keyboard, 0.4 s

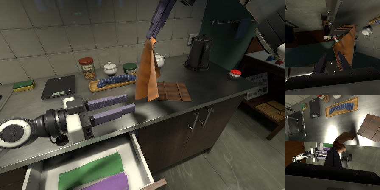R 28 103 439, -43 90 -10, 88 45 17, 3. L -49 267 301, 86 11 50, -51 1 86, 44. Base. Head -22 38. Camera 1363, 0 62 79, 100 0 0

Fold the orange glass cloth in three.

-
